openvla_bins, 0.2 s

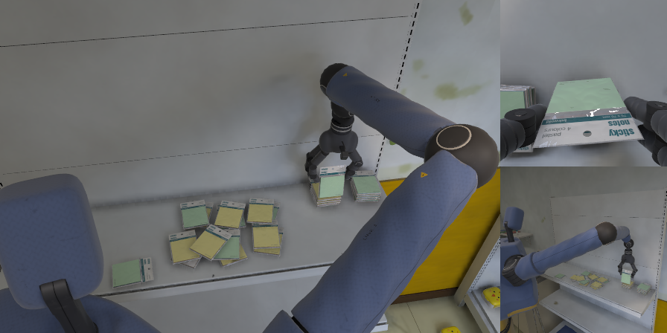R 256 23 1377, 0 73 68, -100 0 0, 82, tips 0 -47 177, 15 49 178, -15 66 178. Base. Camera 1082, -1 -74 -67

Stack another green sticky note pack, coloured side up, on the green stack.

128 128 127 128 129 129 132 128 128 128 128 128 128 128 128 128 128 128 128
